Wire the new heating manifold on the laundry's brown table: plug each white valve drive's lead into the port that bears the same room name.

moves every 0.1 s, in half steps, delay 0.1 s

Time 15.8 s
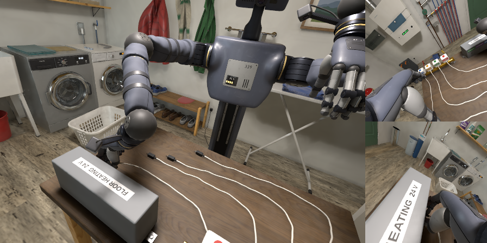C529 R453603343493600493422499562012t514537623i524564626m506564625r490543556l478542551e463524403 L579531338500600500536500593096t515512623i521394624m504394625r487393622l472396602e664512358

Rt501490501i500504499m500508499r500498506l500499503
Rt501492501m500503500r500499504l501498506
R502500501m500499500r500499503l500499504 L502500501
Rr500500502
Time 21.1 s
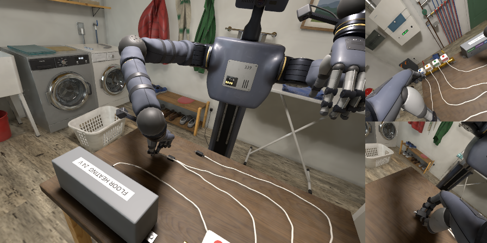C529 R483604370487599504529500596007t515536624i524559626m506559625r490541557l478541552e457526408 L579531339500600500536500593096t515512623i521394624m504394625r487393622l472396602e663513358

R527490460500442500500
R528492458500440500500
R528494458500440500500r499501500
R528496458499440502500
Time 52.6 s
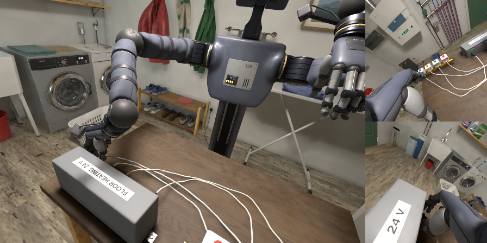C529 R440602352493599492421500561022t515530623i524567624m506566624r490540565l479539559e453522413 L579531338500600500536500593096t515512623i521394624m504394625r487393622l472396602e664512358

Ri500502501
Rt500502500i500496500m500496500
Rt500505500i500495500m500495500
Ri500495500m500495500
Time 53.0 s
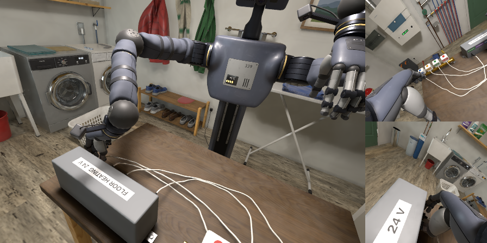C529 R440603352493599492421500561024t515527624i524566625m506566625r490540566l479539559e453523413 L579531338500600500536500593096t515512623i521394624m504394625r487393622l472396602e664512358

Rt500504500i500495500m500495500
Rt500503500i500495500m500495500
Rt500503500i500494500m500495500
Rt500499500i500494500m500495500
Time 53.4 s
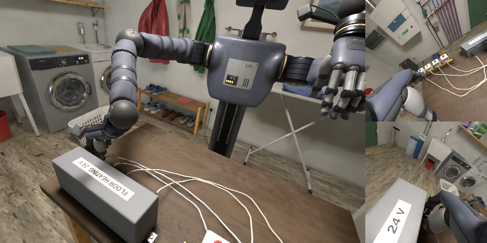C529 R440603352493599492421500561013t515532624i524560626m506560625r490540566l479539559e453523413 L579531338500600500536500593096t515512623i521394624m504394625r487393622l472396602e664512358

Ri500494500m500495500
Ri500499500m500495500
Ri500500499m500495500
Rt500505499i499495498m500498499
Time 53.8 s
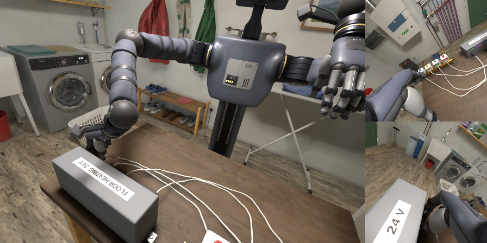C529 R440603352493599492421500561011t515530624i524557626m506555626r490540566l479539560e453523413 L579531338500600500536500593096t515512623i521394624m504394625r487393622l472396602e664512358

Rt501514496i498490497m500495496r500500498l500500498
Rt502522493i497487496m499491494r500500497
Rt502523492i497486495m499490495l501500497
Rr500500497
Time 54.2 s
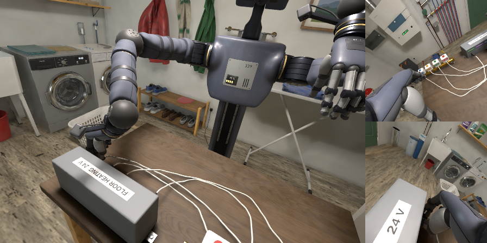C529 R440603352493599492421500561007t515532624i524555626m506553625r490540564l478539558e453523413 L579531338500600500536500593096t515512623i521394624m504394625r487393622l472396602e664512358

Rr500500497l501501498
Rt502523492i497486495m499490495l501501498
Rr500500497l500500498
Ri497485495l500500498
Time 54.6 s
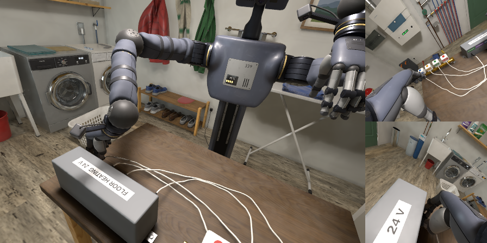C529 R440602352493599492421500561007t515533624i524555626m505553625r490540561l479540555e453523413 L579531338500600500536500593096t515512623i521394624m504394625r487393622l472396602e664512358

Rt503528489i496483493m500487493r500501497l500500498
R501500498t505537482i494478490m500483490l500501498
R499500494500498500500t505538481i494477489m500482489r500501498l500501498
R499500492r500501498
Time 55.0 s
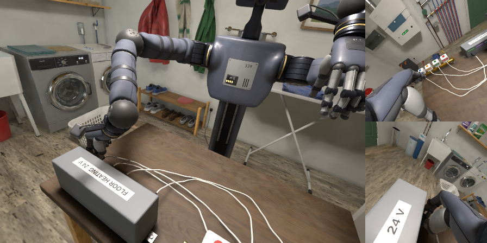C529 R440602352493599492421500561006t515533624i525555626m505552625r490541558l479541553e453523413 L579531338500600500536500593096t515512623i521394624m504394625r487393622l472396602e664512358

R498500489500500500500t505539480i493477489l500501499
R497500488
R497500488i494476489m498481490r499502499
R498500486497500500500
